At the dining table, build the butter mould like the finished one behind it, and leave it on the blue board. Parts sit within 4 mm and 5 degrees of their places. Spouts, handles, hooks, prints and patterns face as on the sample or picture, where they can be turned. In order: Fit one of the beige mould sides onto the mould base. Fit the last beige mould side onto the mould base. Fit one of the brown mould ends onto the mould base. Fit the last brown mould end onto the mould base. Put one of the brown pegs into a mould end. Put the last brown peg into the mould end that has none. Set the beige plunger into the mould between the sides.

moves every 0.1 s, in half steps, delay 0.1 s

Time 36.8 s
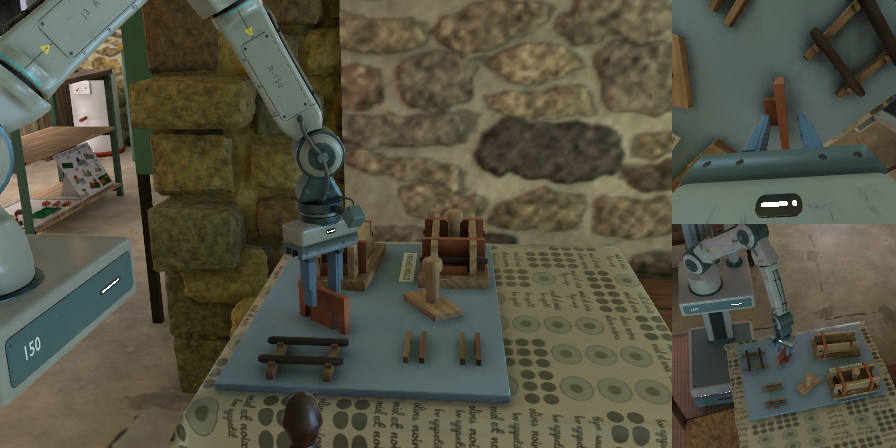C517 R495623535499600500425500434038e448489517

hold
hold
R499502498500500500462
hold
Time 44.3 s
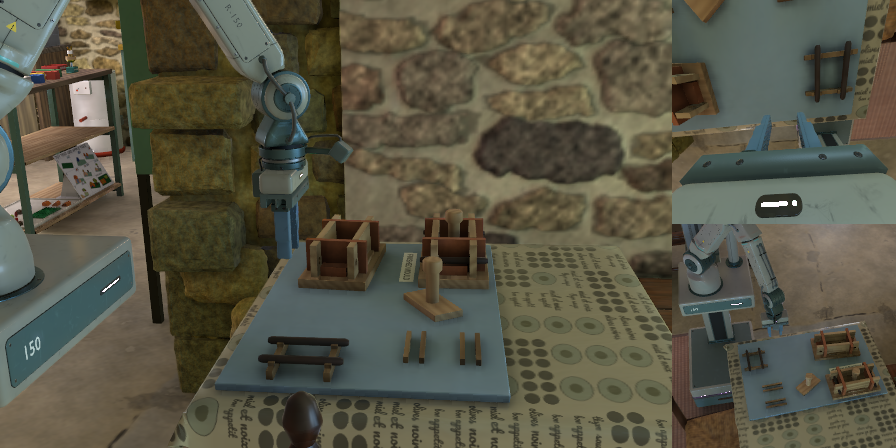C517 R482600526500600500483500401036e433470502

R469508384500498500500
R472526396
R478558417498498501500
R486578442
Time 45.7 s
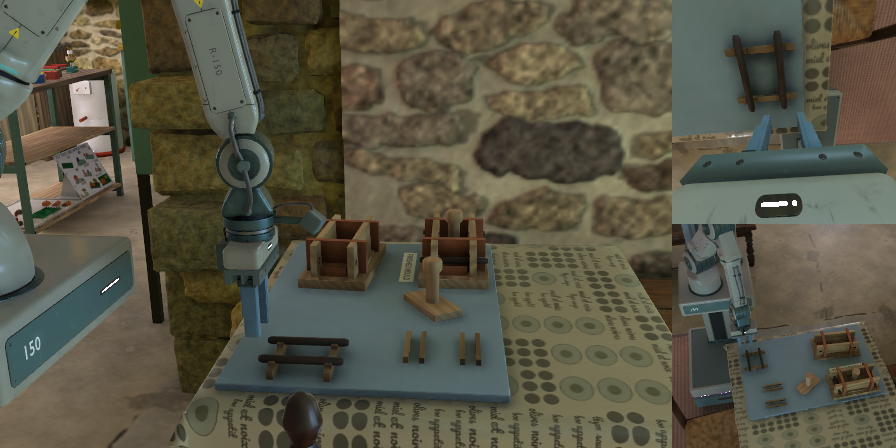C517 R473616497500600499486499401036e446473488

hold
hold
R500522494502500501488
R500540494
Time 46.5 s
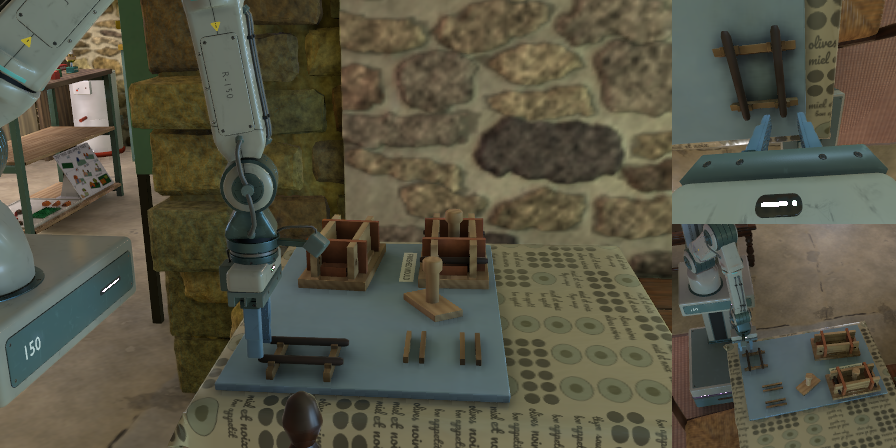C517 R474624496499600500486500401035e454480488

R499516496
hold
hold
hold
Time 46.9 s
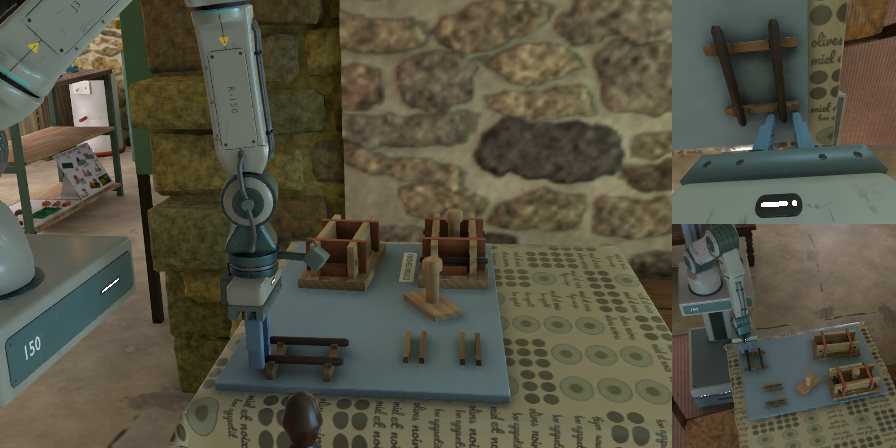C517 R474628496499600500486500401024e457482488

hold
hold
R499502498500500500476
hold
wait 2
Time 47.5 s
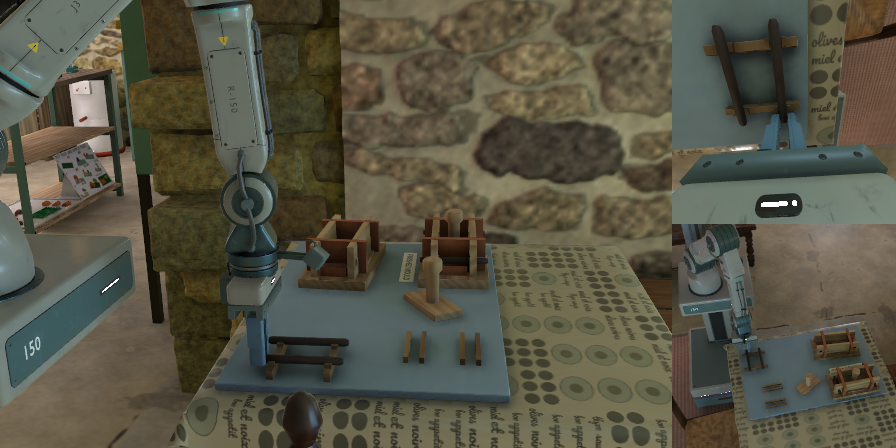C517 R474628496499600500486500401011e457482488

R501492496
R499476498
R498452507
R496428524
R493420548500502500500
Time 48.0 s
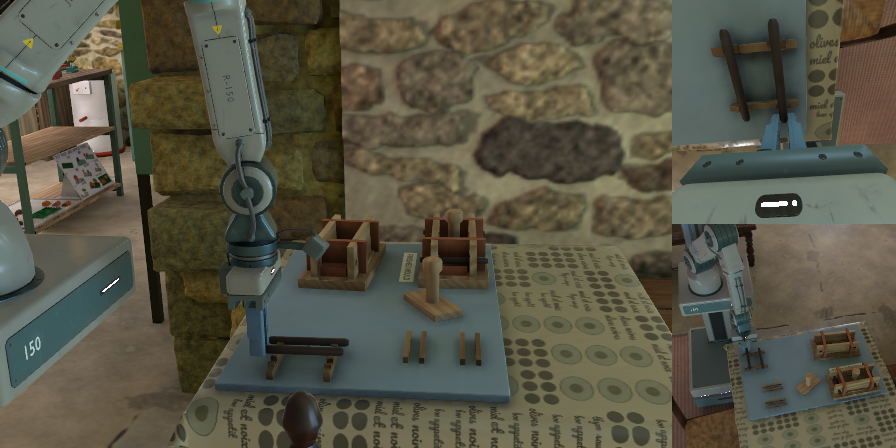C517 R474623497499600500485500401011e452478488

R490428574500504500500
R486444591
R485460602500502500500
R486472606500504500500
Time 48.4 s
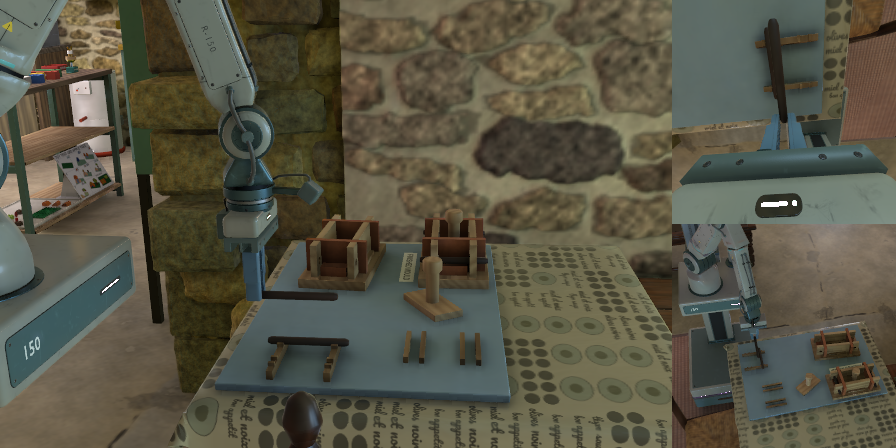C517 R472608511500600500484500401011e435469496

R487480610
R486488612502502499500
R484492613502502499500e472528579
R486496610502504499500
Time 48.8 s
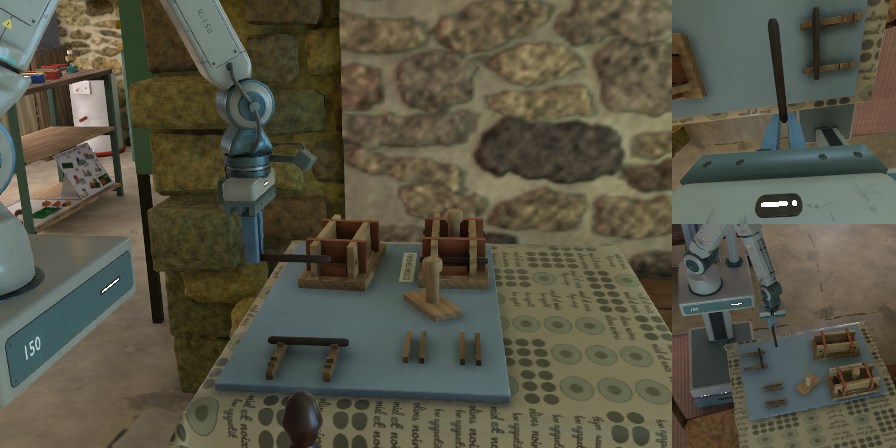C517 R469603533500600499482499402011e427469507

R486500610
R486502610500502500500
R487502610500504500500
R489506593
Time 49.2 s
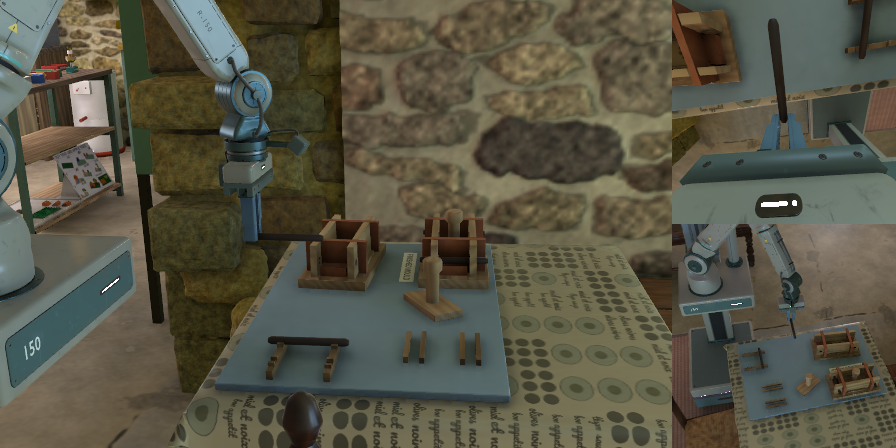C517 R466602556500600499480499402011e422473519

R491512565502502499500
R496514537
R498508515
hold
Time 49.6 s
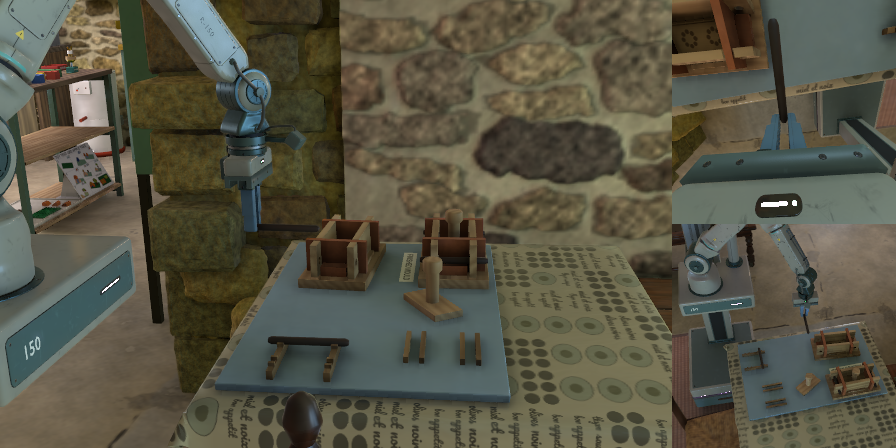C517 R465604572500600500478500402011e421479527

hold
hold
hold
R489506520
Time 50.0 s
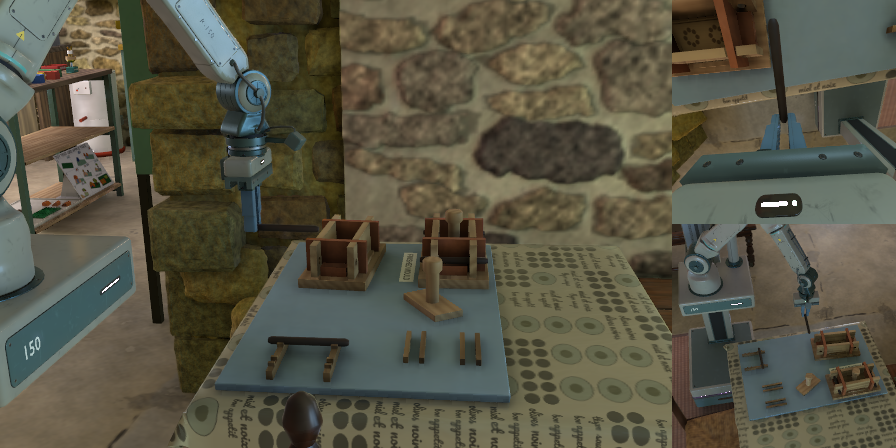C517 R465604572500600500478500402011e421479527

R477512544
R467528561
R469542561
R480558541
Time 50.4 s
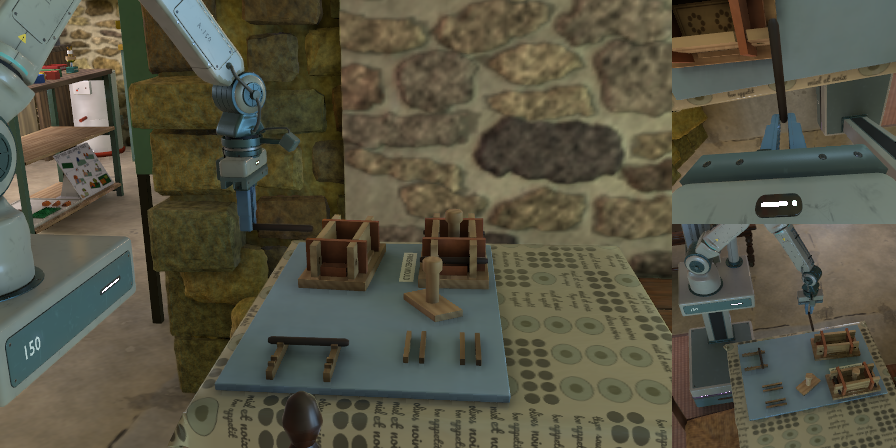C517 R461607580500600499478499402011e419482532

R489566520502502501500
R497560503
R501544498
R507526496
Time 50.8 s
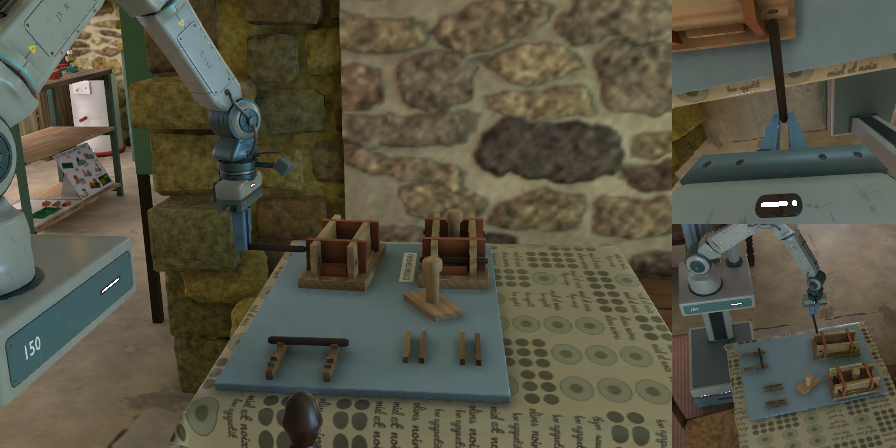C517 R458619586499600500477500403011e421491539

R511516495
R517506493
R519502493
R521500492
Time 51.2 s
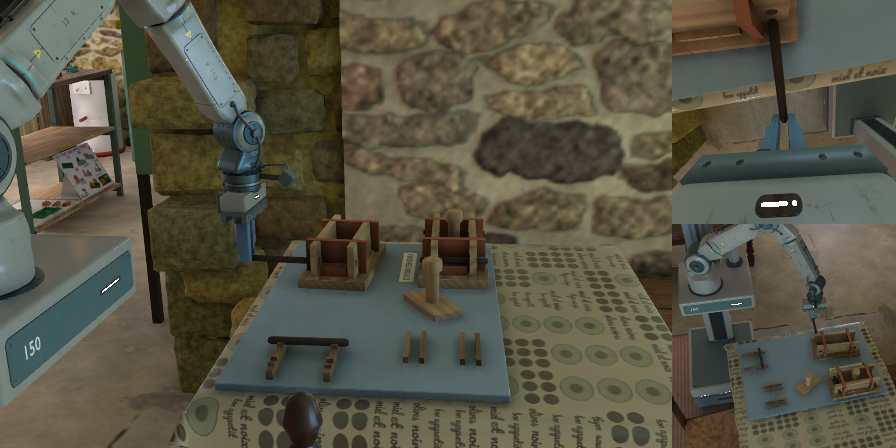C517 R460623585499600500477500403011e423493540

R523500492
R531500491
R538502489
R544502487
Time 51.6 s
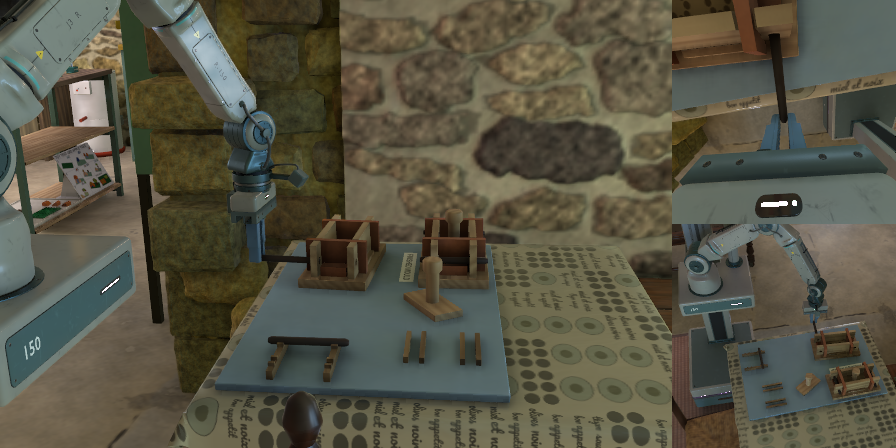C517 R465622584499600500477500403011e426494539

R542502488
R540500489
R537500490499500498500
R532500489
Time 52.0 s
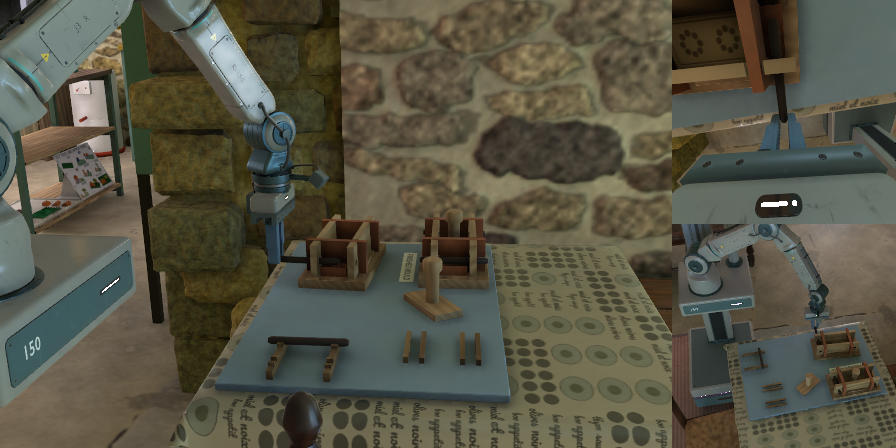C517 R474622582499600500477500403011e431496538

R528500490
R528502490
R525502493
R515500496
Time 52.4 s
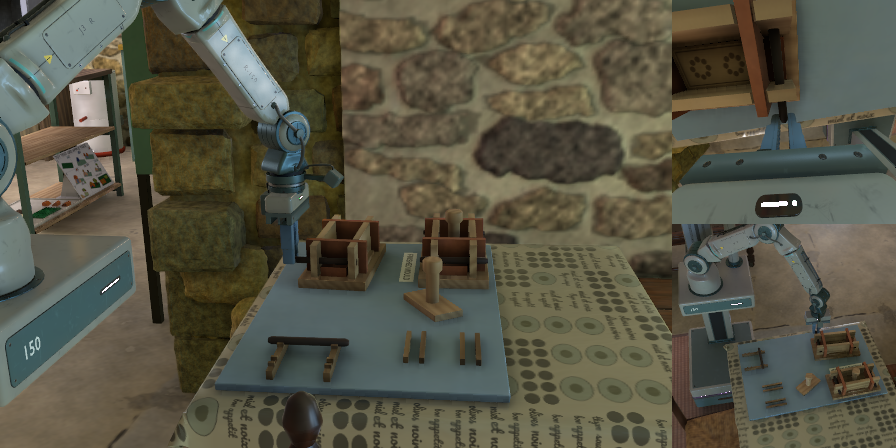C517 R480622581500600500477500403011e435497537

R505500496
hold
hold
R499502496500500500511
hold
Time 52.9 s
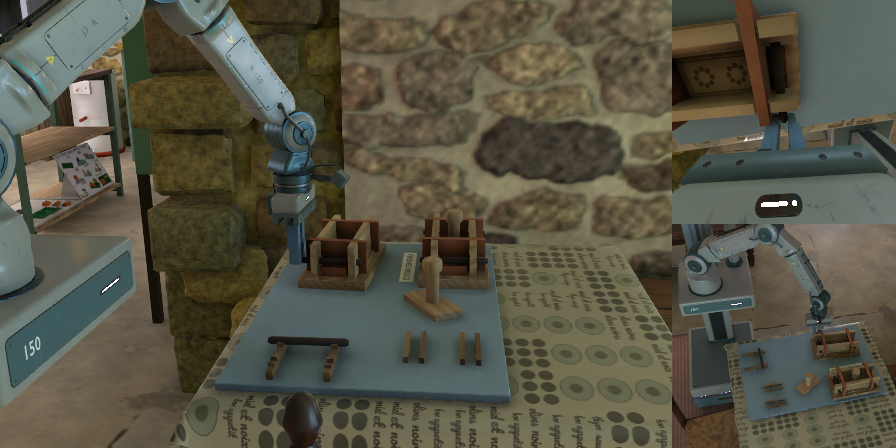C517 R482622580500600500477500403011e436498537

hold
hold
R494500500
R484500501
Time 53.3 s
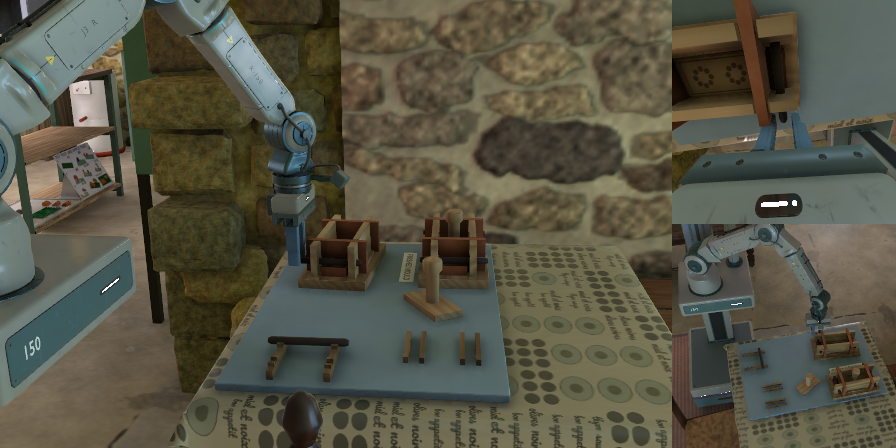C517 R482623580500600500477500403022e436498537

R476500496
R476502488
R482502482
R493502481
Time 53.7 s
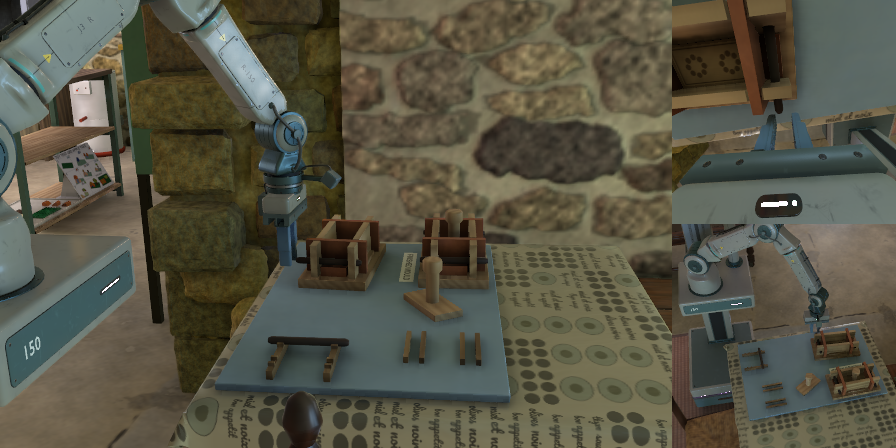C517 R478623579500600500477500403022e434496537

R506502484
R515502487
R520502490
R517500493
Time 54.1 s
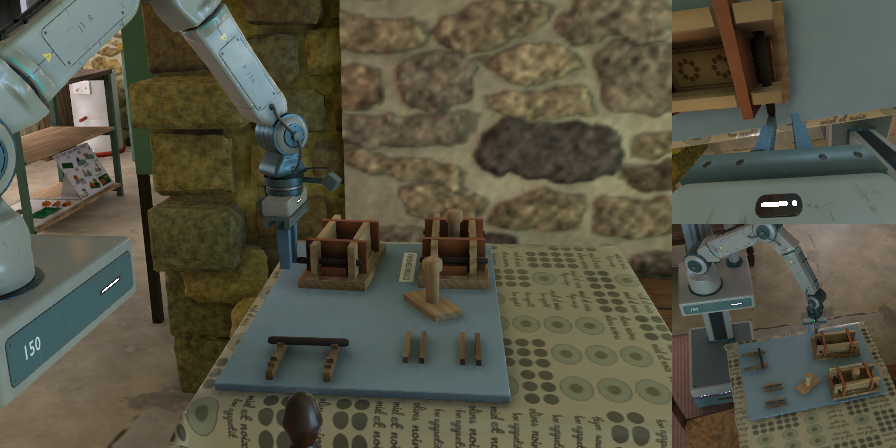C517 R479623577500600500477500403022e434496536

R511500495
hold
hold
hold
R498498499500500500514
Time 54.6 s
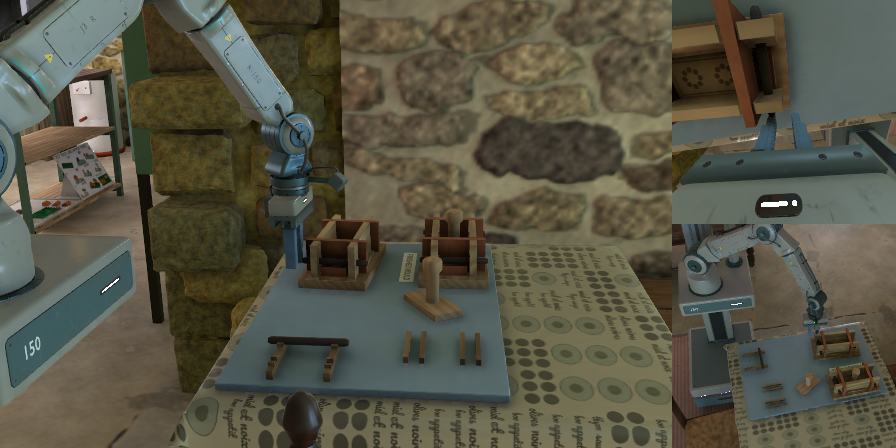C517 R481623577500600500477500403022e436496535

R495492497
R493476491
R495464476
R496464441500498500500
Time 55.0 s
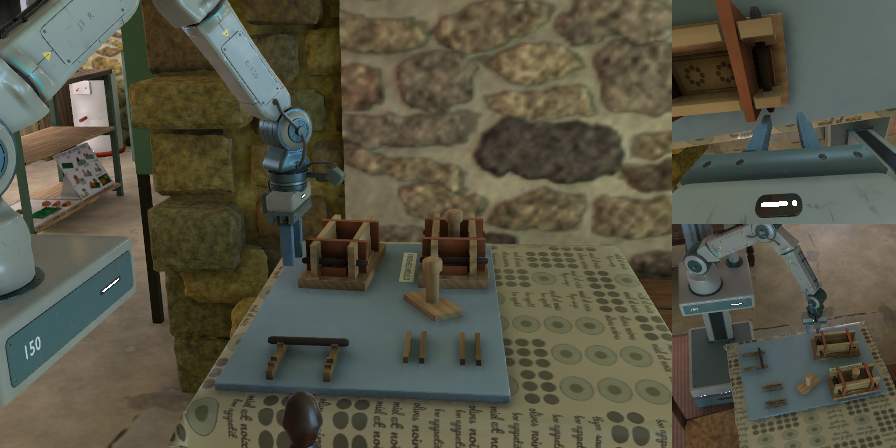C517 R481619576500600500477500403036e435494534

R494474406501496502500e499468469
R492484384501494502500
R493492379
R493496379500496500500
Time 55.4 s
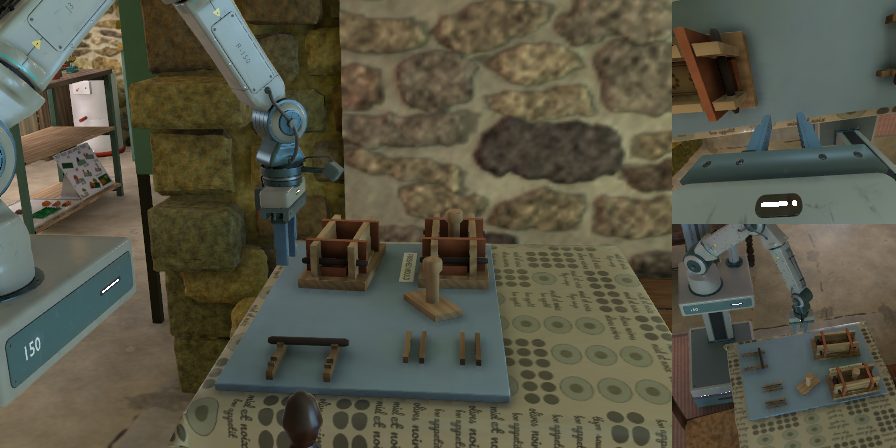C517 R479614557500600500480500402036e434485525

R493498379500496500500
R490500378500496500500
R491504380500496500500
R493506381500496500500
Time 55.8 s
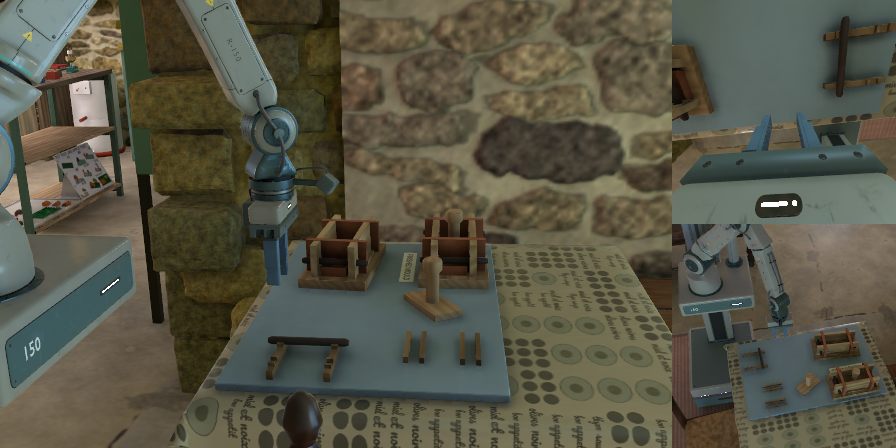C517 R477614533500600500483500402036e437477512

R492508386500496500500
R495514410500496500500
R495518439
R498514470
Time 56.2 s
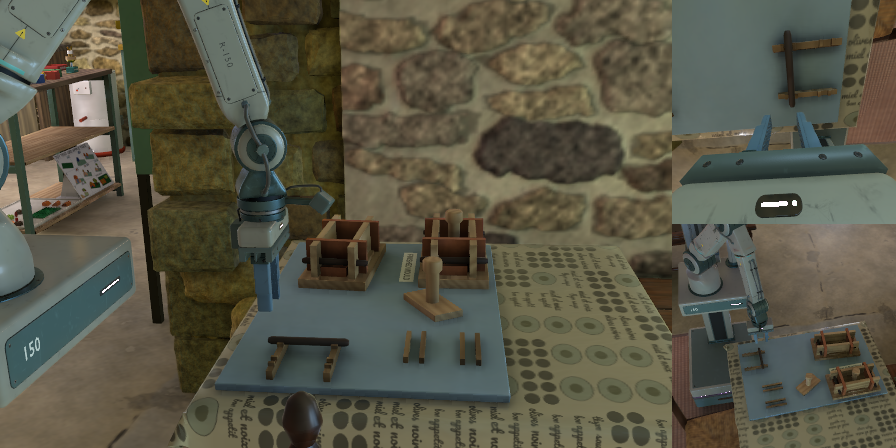C517 R476615513501600501486501401036e442474499

hold
R499502496
hold
R499506496500500500488
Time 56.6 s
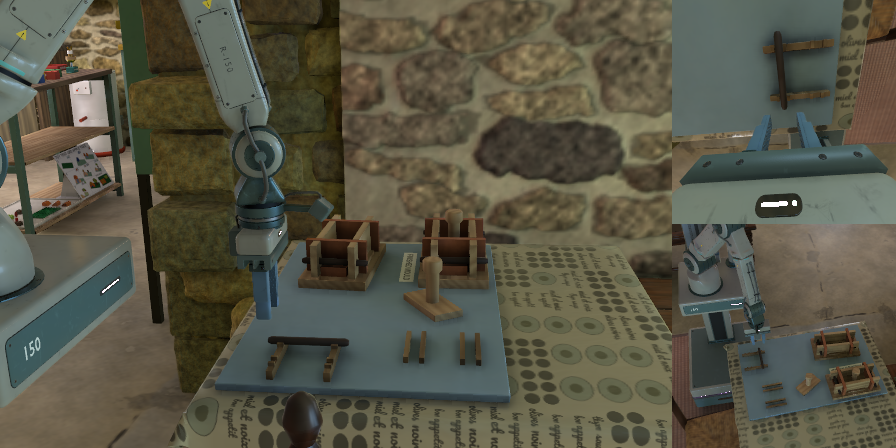C517 R476616511500600500486500401036e444475497

R499522496
R499540496501500502500
R501550496
R501548496
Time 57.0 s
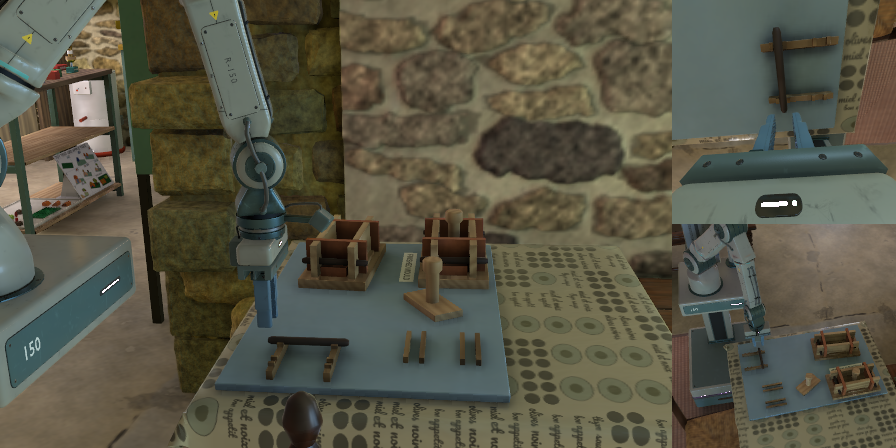C517 R476621511500600500486500401024e447477498

R499538498
R499526498
R501514496
hold
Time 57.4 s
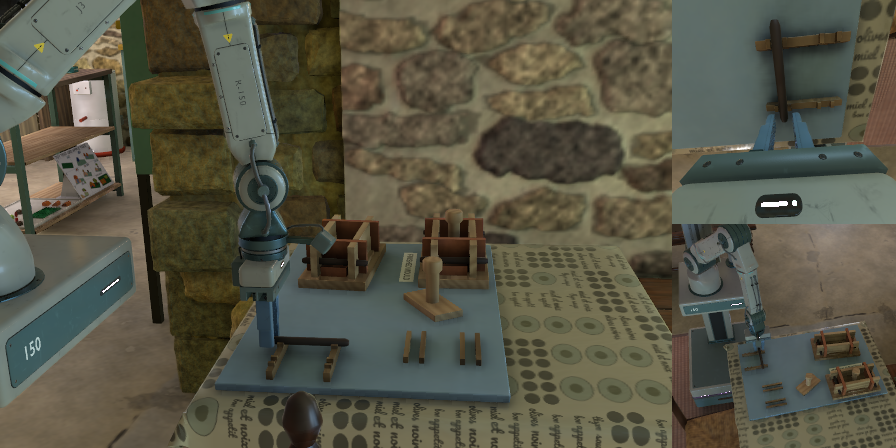C517 R476628511500600500486500401024e453483499

hold
R499502498
R499502498500500500476
hold
hold
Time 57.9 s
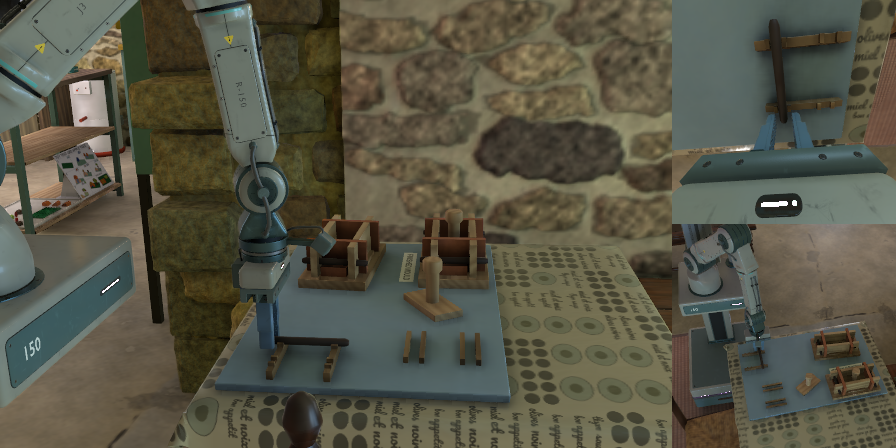C517 R476628511500600500486500401011e454484499

hold
R499500496
R499484498
R500464500
R498438515
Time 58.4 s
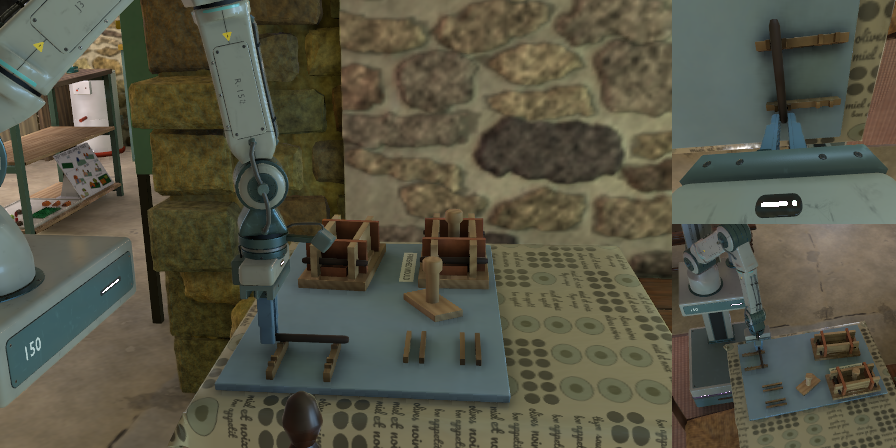C517 R476626511500600500486500401011e453483499

R497420534500502500500
R497422563
R497436584500502500500
R497454599500502500500
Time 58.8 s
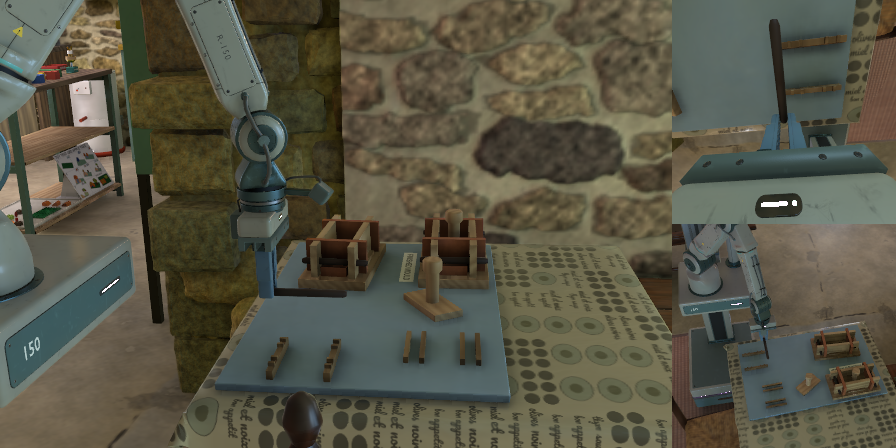C517 R475611520500600500485500401011e440473501

R497464605500502500500
R498476609500504500500
R498484611
R496492611
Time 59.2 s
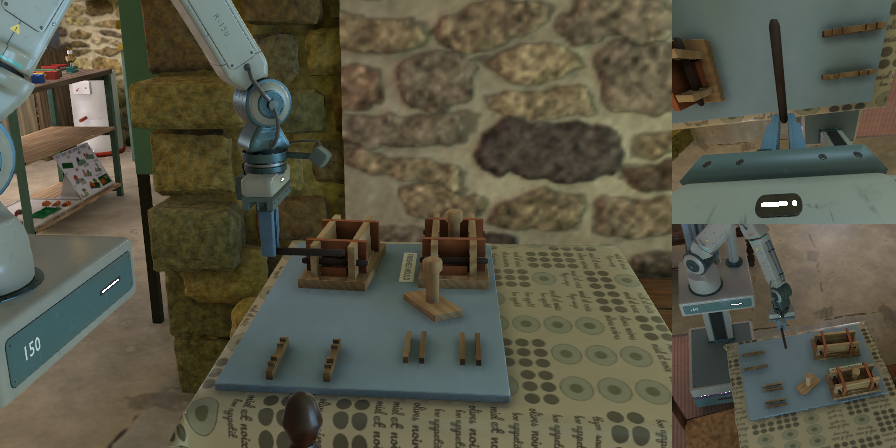C517 R475604542500600499482499402011e430472510

R496494611502502499500
R497498613502504499500
R497500613
R496502611500502500500
